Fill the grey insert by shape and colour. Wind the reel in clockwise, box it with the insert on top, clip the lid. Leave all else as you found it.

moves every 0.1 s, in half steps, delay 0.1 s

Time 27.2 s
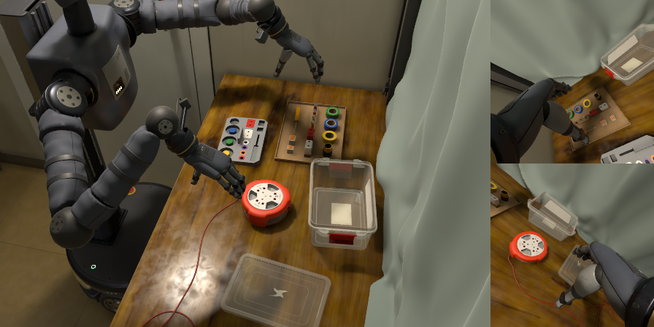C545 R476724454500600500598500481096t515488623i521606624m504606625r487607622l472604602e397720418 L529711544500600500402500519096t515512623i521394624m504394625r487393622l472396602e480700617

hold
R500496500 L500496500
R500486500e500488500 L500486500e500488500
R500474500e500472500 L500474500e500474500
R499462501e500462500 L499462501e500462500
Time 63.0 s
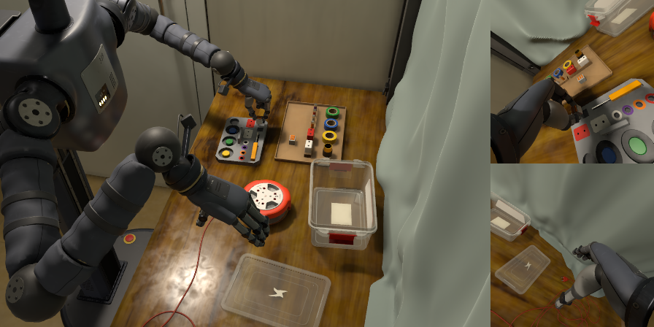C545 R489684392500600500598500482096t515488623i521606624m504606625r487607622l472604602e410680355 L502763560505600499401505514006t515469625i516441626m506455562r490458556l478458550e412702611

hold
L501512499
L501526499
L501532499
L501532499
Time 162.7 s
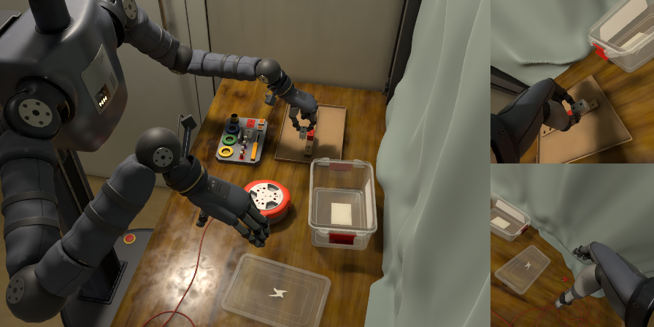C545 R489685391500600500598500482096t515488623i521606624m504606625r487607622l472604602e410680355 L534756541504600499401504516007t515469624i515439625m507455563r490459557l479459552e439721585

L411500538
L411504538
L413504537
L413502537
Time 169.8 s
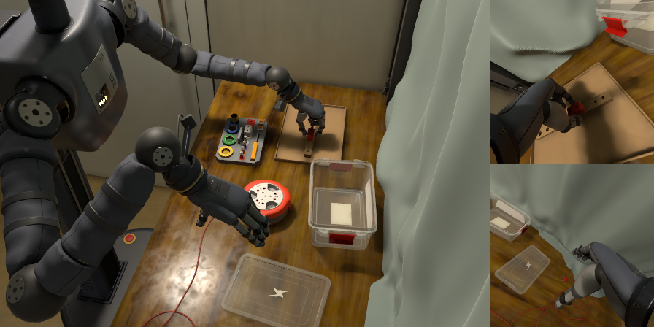C545 R489684392500600500598500482096t515488623i521606624m504606625r487607622l472604602e410680355 L543770549504600499401504516013t515473624i515434625m506456574r490460566l479461559e442721582

Lt500496500i500505500
Lt500496500i500505500
Lt500497499i500503499
Lt501490497i502510496m500500497r500500498l500500499
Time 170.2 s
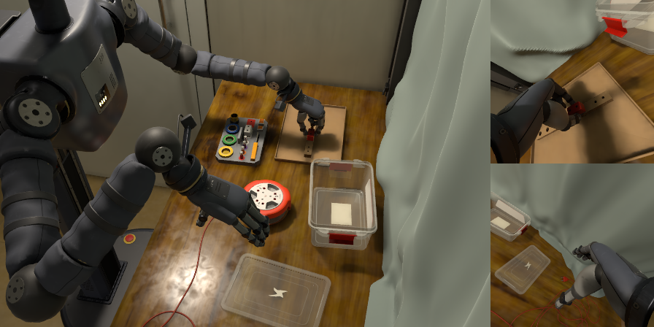C545 R489684392500600500598500482096t515488623i521606624m504606625r487607622l472604602e410680355 L543770549504600499401504516009t515470625i515437626m506456574r490460566l479461559e442721582

Lt502484495i503516494r500500497l500500497
Lt502482494i503517494m500500497
Lt502482494m500500497r500500497l501500497
Lm500500497r500500497l501499498
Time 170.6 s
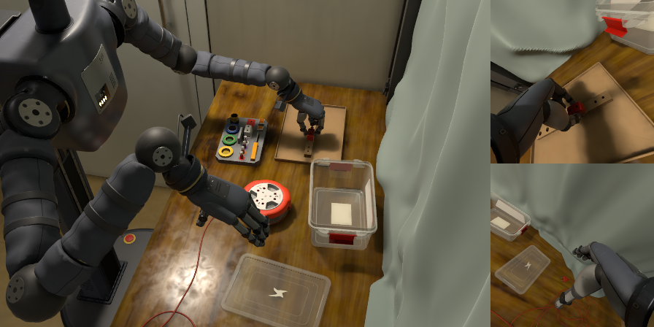C545 R489684392500600500598500482096t515488623i521606624m504606625r487607622l472604602e410680355 L543770549504600499401504516007t515469624i516439625m506456571r490460563l479461556e442721582

Lm500500497l501499498
Lm500500497r500500497l500500498
L500498500
L500484500m500500497r500499497l500500498
L499468501
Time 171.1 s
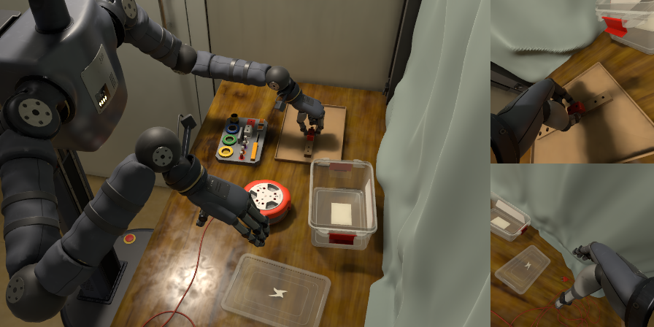C545 R489684392500600500598500482096t515488623i521606624m504606625r487607622l472604602e410680355 L543770549504600499401504516007t515469624i516439625m506456567r490460559l479460554e442721582

L493448502m500500497r500499498l500499498
L481436507
L454446518
L428468529m500499498r500499499l500499499
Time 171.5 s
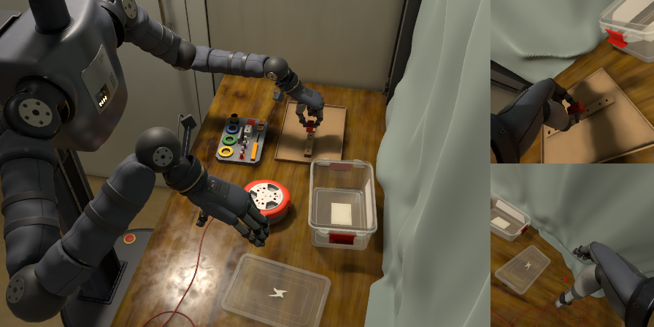C545 R489684391500600500598500482096t515488623i521606624m504606625r487607622l472604602e410680355 L541760550504600499401504516007t515469624i516438625m507456564r490459557l478459551e442719586

L414486535
L410496537499498501500
L410502537r499499499
L411504536
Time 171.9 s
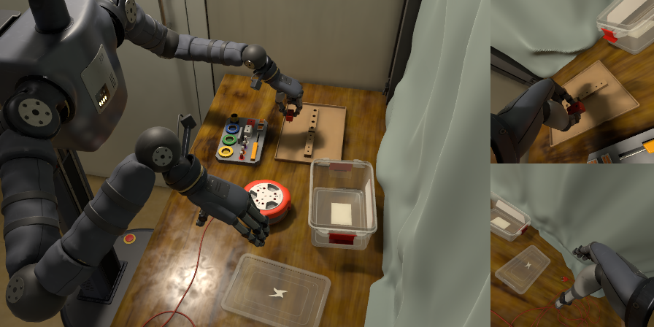C545 R489684392500600500598500482096t515488623i521606624m504606625r487607622l472604602e410680355 L524755557504600499401505515007t515469624i516438625m507455562r490458556l478458551e427715598

L411504536
L414504535501498501500
L425506529
L439512523
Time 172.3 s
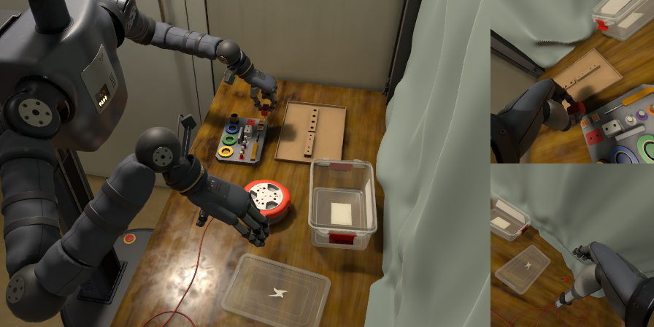C545 R489684392500600500598500482096t515488623i521606624m504606625r487607622l472604602e410680355 L505756564504600499401504514007t515469624i516438625m507455562r490457556l478458550e408708607

L461520516
L479522508
L492514503
hold
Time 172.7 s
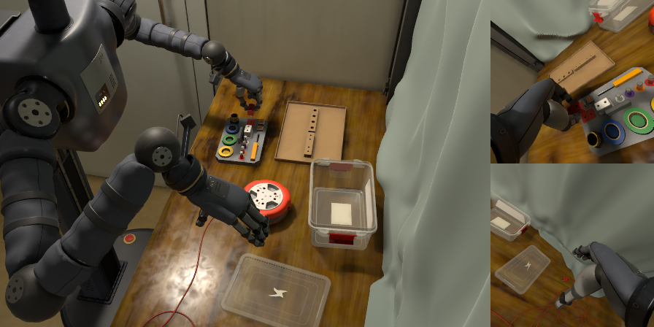C545 R489684392500600500598500482096t515488623i521606624m504606625r487607622l472604602e410680355 L495759568504600499401504514007t515469624i516438625m507455562r490457556l478458550e397705608

L500500500
hold
L500502500
L501512499
L501524499
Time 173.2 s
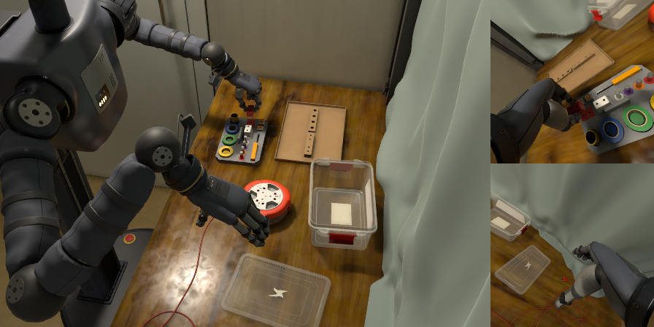C545 R489684392500600500598500482096t515488623i521606624m504606625r487607622l472604602e410680355 L495761568504600500401504514007t515469624i516438625m507455562r490457556l478458550e397705608

L500532500
L499534499
L499526499
L500516500
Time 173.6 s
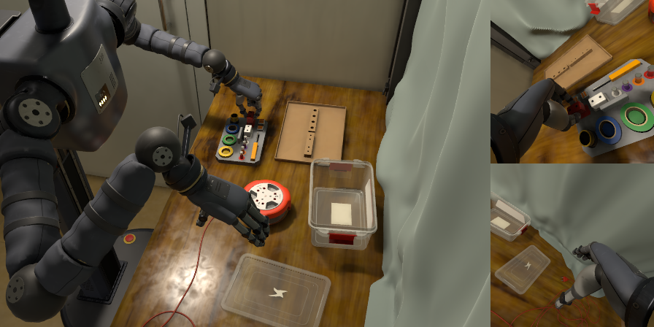C545 R489684392500600500598500482096t515488623i521606624m504606625r487607622l472604602e410680355 L495767568504600499401504514007t515469624i516438625m507455562r490457556l478458550e397708606

L501508501
hold
hold
L499506499
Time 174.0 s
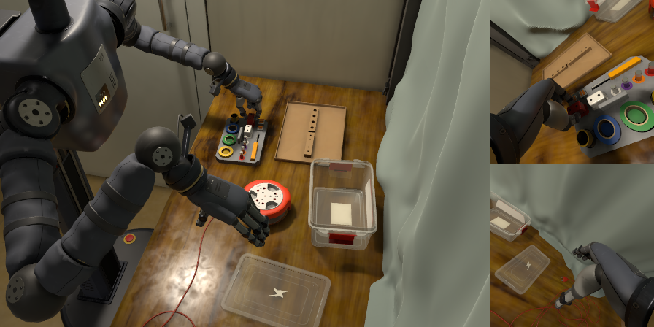C545 R489684392500600500598500482096t515488623i521606624m504606625r487607622l472604602e410680355 L495769568504600499401504514007t515469624i516439625m507455562r490457556l478458550e397709605

L499514499
hold
hold
L500500500
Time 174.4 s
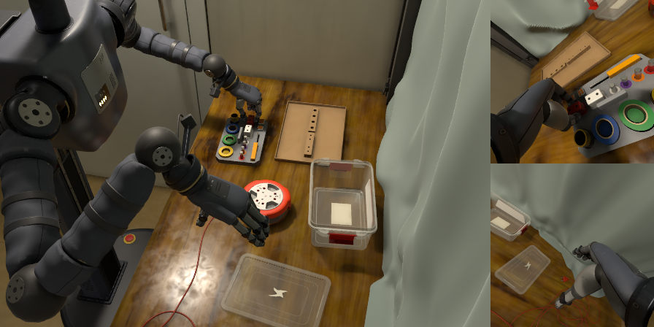C545 R489684392500600500598500482096t515488623i521606624m504606625r487607622l472604602e410680355 L495771568504600500401504514007t515469624i516439625m507455562r490457556l478458550e397710604

hold
Lt502487497i502513496
L500498500t501496499i501504499
L500496500t500501500i500499500
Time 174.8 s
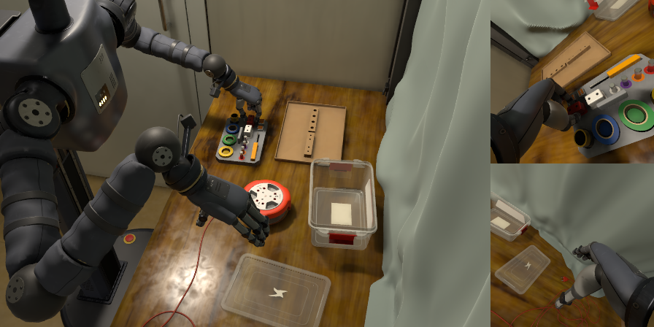C545 R489684392500600500598500482096t515488623i521606624m504606625r487607622l472604602e410680355 L495771568504600499401504514008t515469624i516438625m507455562r490457556l478458550e397710604

Lt500502500i500498500
Lt500503500i500497500
Lt500504500i500496500
L500498500
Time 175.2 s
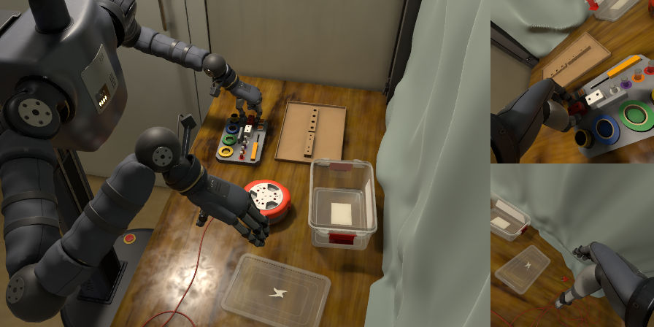C545 R489684392500600500598500482096t515488623i521606624m504606625r487607622l472604602e410680355 L495770568504600499401504514012t515472624i516435625m507455562r490457556l478458550e397709604

L500492500i500497500m500501505r500500503l500501504
L500484500t500501500i499498500m500502507r500501503l500501503
L500476500t500501500m500501508r500502507l501502506
L500474500m500500506r500501503l501501502
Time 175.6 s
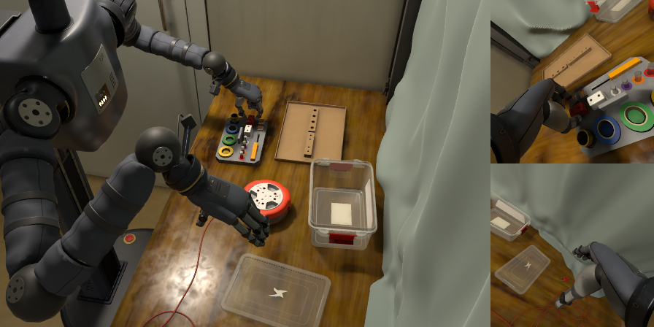C545 R489684392500600500598500482096t515488623i521606624m504606625r487607622l472604602e410680355 L495768568504600499401504514016t515475624i515432625m507457568r490458558l478459553e397709605

L500484500i500499500m500500505r500500502l501502503
L500494500m500500502r500500502l501501503
Lm500500502
Lr500500502
L500498500r500501503l500499501
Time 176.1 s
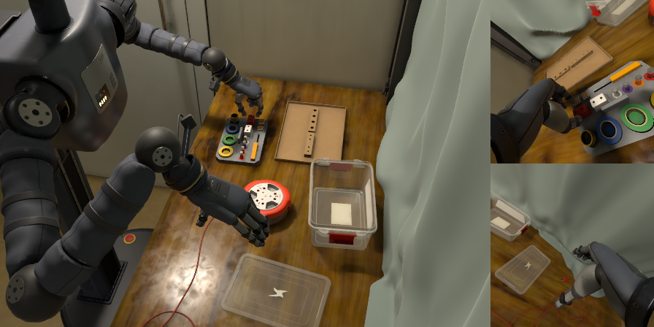C545 R489684392500600500598500482096t515488623i521606624m504606625r487607622l472604602e410680355 L495765568504600500401504514017t515475624i515430625m507457573r490459563l479461558e397707606

L500488497500506500500t500495499i500505499r500501502
L500480494499514499500t500499500i500502500l500500501
L501482493500524500500t501494499i501506499m500500499l501500500
L501490490500532500500t500502500i500499500m499500500
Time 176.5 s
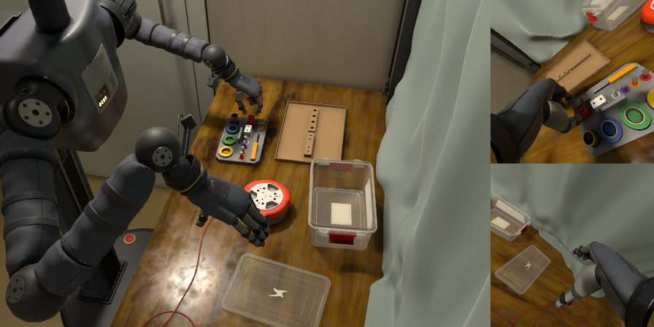C545 R489684392500600500598500482096t515488623i521606624m504606625r487607622l472604602e410680355 L495762567504600499402504521013t515473624i515433625m507457574r490460566l479461559e398705609

L501496487500536500500t500495499i500506499m500500499r500500499l500500499
L502498486500536500500t499503501i499498501m500500501r500500501l500500501
L502498486499536499500t500502501m500500501l500500501
L502500486497536500500
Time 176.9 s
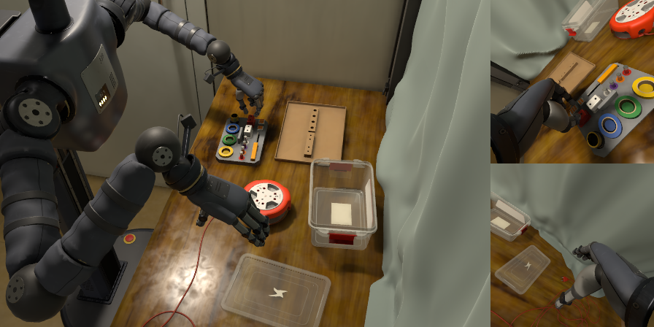C545 R489684392500600500598500482096t515488623i521606624m504606625r487607622l472604602e410680355 L495761564504600498412504547011t515472624i515435625m507457574r490460566l479461559e406693616

L501500487499536501500
L502500489500536500500
L502500489500536500500
L501498487500536500500
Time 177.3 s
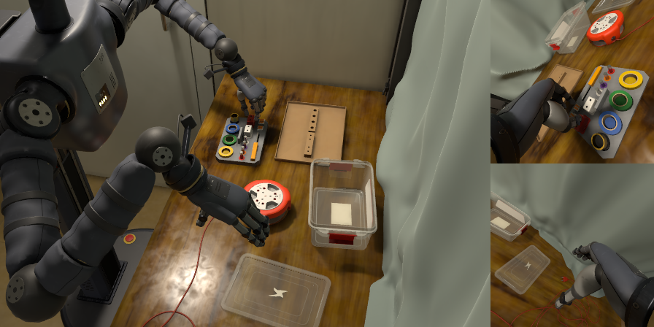C545 R489684392500600500598500482096t515488623i521606624m504606625r487607622l472604602e410680355 L496761561503600497428504569014t515474624i515433626m506457574r490460567l479461560e417681621

L501498487500536500500
L499500486499536499500
L499500486499536499500
L502500486500538500500
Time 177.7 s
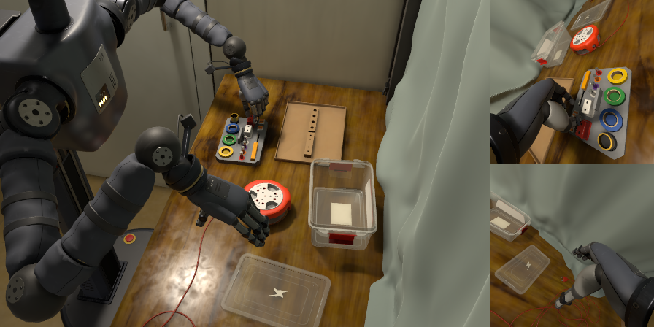C545 R489684392500600500598500482096t515488623i521606624m504606625r487607622l472604602e410680355 L496761558503600496449505586014t515474624i515433626m506457574r490460567l479461560e421683620

L502500486500538500500
L502500486500536500500
L502500486500536500500
L502498486499536501500
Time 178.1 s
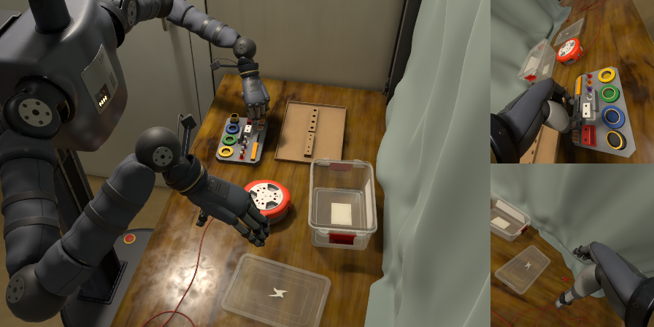C545 R489684392500600500598500482096t515488623i521606624m504606625r487607622l472604602e410680355 L496761555502600496475504597014t515474624i515433626m506457574r490460567l479461560e425690616

L502498486499536501500
L501500487500536500500
L501500487500536500500
L502500486500536500500
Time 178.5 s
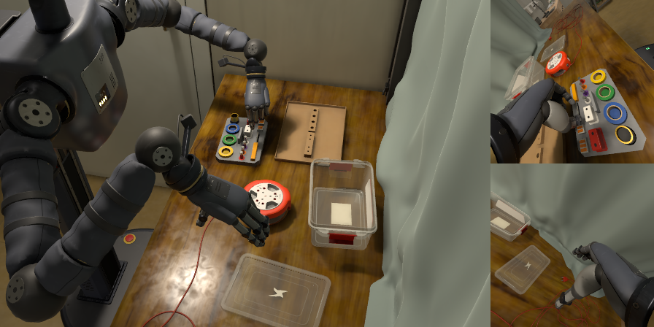C545 R489684392500600500598500482096t515488623i521606624m504606625r487607622l472604602e410680355 L496761552500600495503505600014t515474624i515433626m506457574r490460567l479461560e430696611

L501500484500536500500
L502500486500536500500
L502500489500536500500
L501500487500536500500
